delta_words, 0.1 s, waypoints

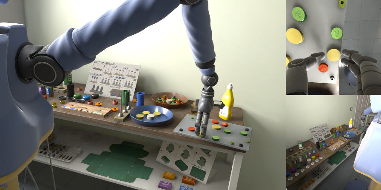R 322 534 1086, 0 100 0, -42 0 -91, 50, tips 0 -37 177, 15 35 178, -15 35 178. Base. Camera 577, 1 32 95, 100 -5 0

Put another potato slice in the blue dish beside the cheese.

R left 1 down 10 away 1 tipaway 0 close 11t500505500i500495500m500494500 B500500500
